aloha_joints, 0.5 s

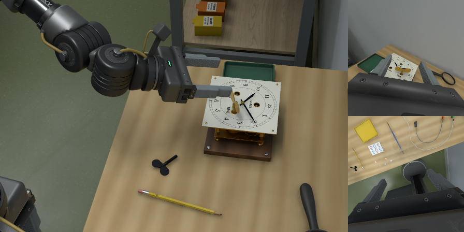R joints 148 -15 -126 86 -34 59 -157, 449 79 366, 0 0 -100, 0 -100 0, 110. L joints -17 87 -9 113 11 -52 -88, 537 648 184, 82 49 -30, 51 -86 0, 74. Torso joints 754. Camera 743 -143 951, -24 64 -73, 95 32 -4
[-0.298, 1.524, -0.154, 1.967, 0.186, -0.900, -1.532, 0.67, 2.591, -0.263, -2.207, 1.494, -0.599, 1.033, -2.742, 1.00, 0.754]

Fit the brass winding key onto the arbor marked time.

[-0.256, 1.779, -0.313, 2.043, 0.038, -0.918, -1.141, 0.73, 2.591, -0.265, -2.208, 1.490, -0.599, 1.035, -2.743, 1.00, 0.754]
